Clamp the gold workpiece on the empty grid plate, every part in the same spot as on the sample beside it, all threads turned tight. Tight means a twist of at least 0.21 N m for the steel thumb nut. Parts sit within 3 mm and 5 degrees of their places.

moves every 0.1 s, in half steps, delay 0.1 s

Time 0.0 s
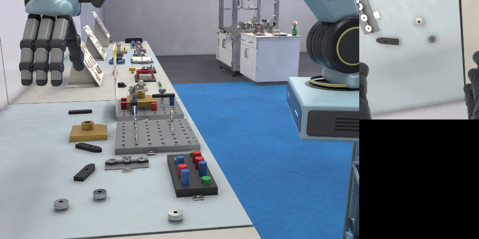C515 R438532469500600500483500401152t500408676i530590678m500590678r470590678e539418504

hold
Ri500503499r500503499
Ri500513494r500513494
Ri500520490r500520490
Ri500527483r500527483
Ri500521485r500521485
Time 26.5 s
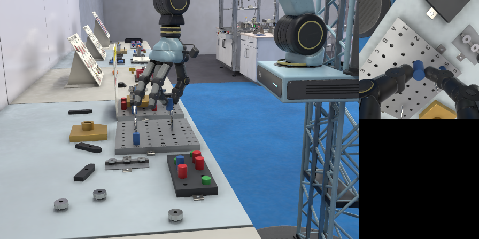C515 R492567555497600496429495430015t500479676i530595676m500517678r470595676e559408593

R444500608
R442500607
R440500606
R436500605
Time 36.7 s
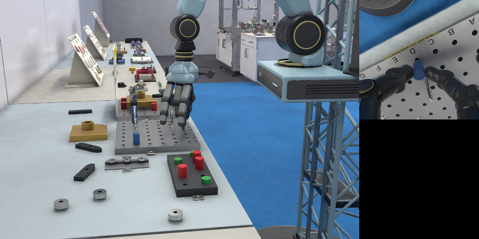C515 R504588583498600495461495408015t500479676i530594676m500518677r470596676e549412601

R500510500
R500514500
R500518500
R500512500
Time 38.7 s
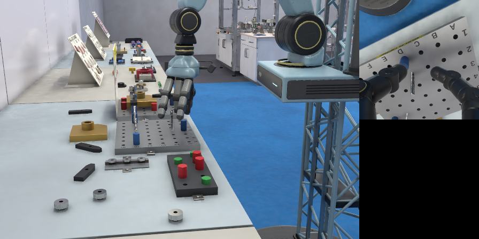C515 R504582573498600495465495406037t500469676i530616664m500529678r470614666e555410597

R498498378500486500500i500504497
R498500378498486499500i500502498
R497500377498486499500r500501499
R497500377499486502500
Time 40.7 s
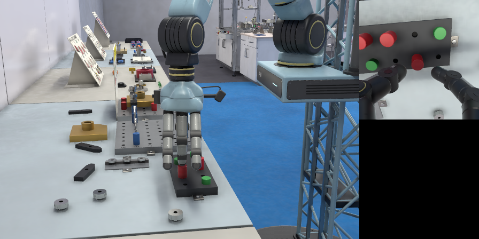C515 R502586485500600495498495400038t500468676i530624657m500529678r470625657e543429553

R502504501500498500500t500505500m500495500
R503508504
R501526503t500505500m500496500
R499540502t500505500m500495500
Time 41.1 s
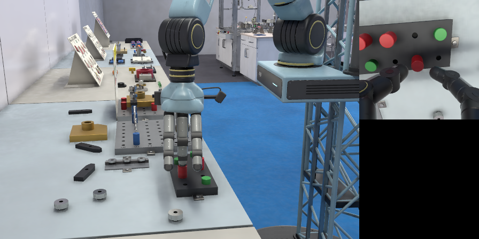C515 R502587485500600495499495400031t500472676i530624657m500526678r470625657e542430553

R500536500t500505500
R500518500t500505500m500496500
R502504501t500501500m500495500
Rt500499500
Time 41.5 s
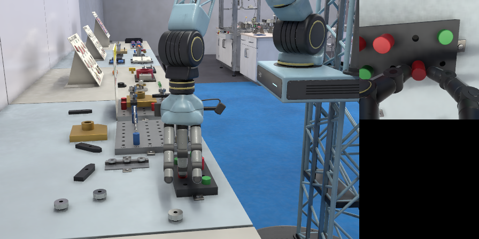C515 R502594485500600495499495400021t500477676i530624657m500521678r470625657e540433550

Rt500502499m500498499
Rt500506499i500497503m500494498r500496503
Rt500509497i500493506m500491496r500493506
R500496500i500493506m500490496r500492506
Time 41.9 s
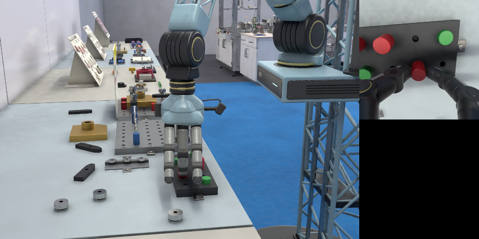C515 R502594485500600495499495400019t500477676i530624657m500520678r470624658e540433550

R500482500i500492506m500489496r500492506
R499466502i500492506r500492506
R497450510t500507498i500492506r500492505
R494438526i500492505r500492505
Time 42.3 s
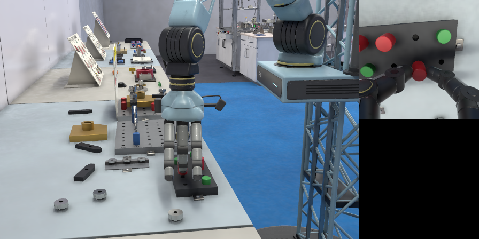C515 R502591486500600495499495400018t500478675i530615665m500519678r470614665e541431551

R487434558i500492505r500492505
R478440588i500492505r500492505
R472454609i500492505r500492505
R467468615i500493504r500491504
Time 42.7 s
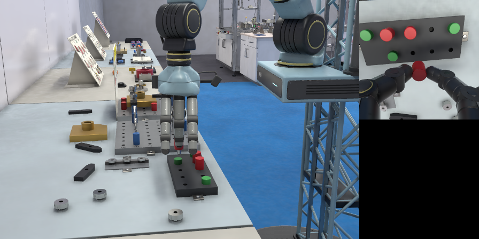C515 R499577497499600495499495400018t500478675i530605671m500519678r470604671e546422564

R461480617503500499500
R459486618
R453492615
R452496614
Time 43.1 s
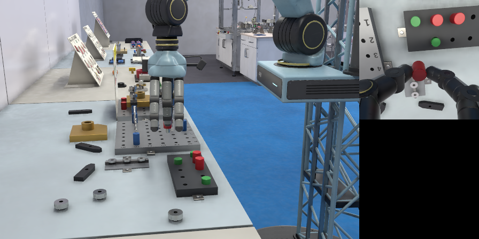C515 R491572522500600495500495400018t500478675i530598675m500519678r470595676e547416579

R446498612e490496546
R444500611e487500543
R442498607
R437498607
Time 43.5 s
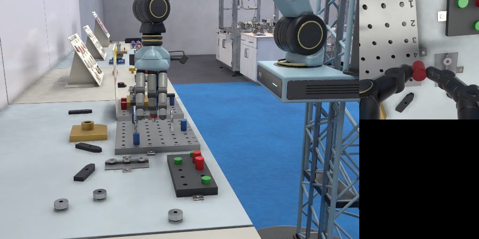C515 R480572547500600495500495400018t500478675i530598675m500519678r470595676e545415591

R432500605
R428502603
R427508600
R428518594
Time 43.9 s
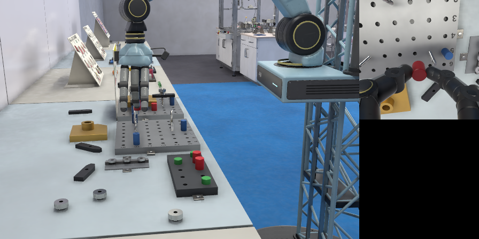C515 R466572570500600495500495400018t500478675i530598675m500519678r470595676e539417601

R442544571
R462564544
R484562519
R496548504
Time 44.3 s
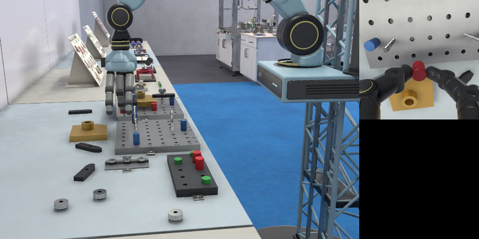C515 R454581585501600495500495400018t500478676i530598675m500519678r470595676e528425608

R500530500
R501518498
hold
hold
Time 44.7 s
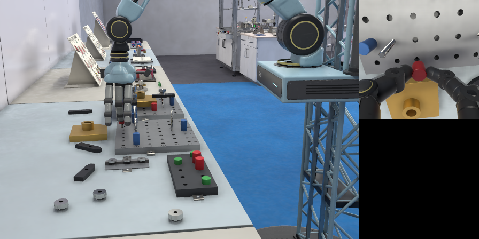C515 R453588586500600496500496400018t500478676i530598675m500519678r470595676e523429608

hold
R500500500
R502500501
R503504504497500501500
R505508507496500503500
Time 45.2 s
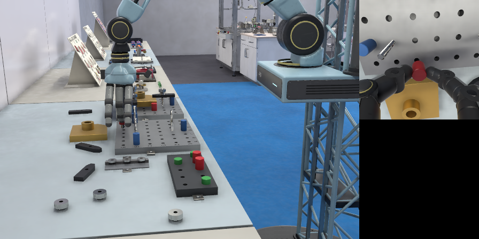C515 R453589586500600495500495400018t500478676i530598675m500519678r470595676e523429608

R504512506
R502512501
R501516498
R502518501
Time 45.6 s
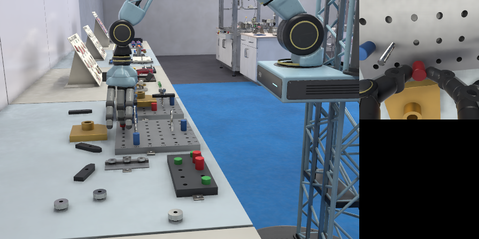C515 R454592587499600494500494400018t500478676i530598675m500519678r470595676e522429609

R502512501
R500504500
hold
hold
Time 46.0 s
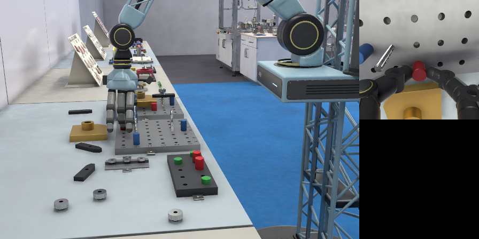C515 R454594587499600494500494400018t500478676i530598675m500519678r470595676e520431609

R500500500t500504499m500494498
Rt500501500m500499500
R500500500t500499500m500501500
hold
R500498500t500499500m500501500
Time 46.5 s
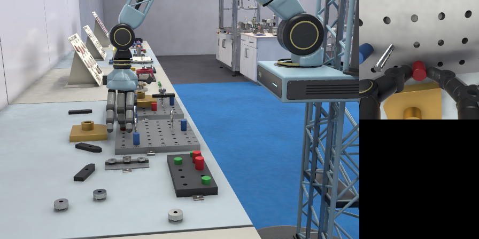C515 R454594587499600494500494400020t500478676i530598675m500521678r470595676e520431609

R500494500t500498500i500502499r500502499
R500480500t500497500m500503500
R502466501m500502500
R502446501i500508496r500509496
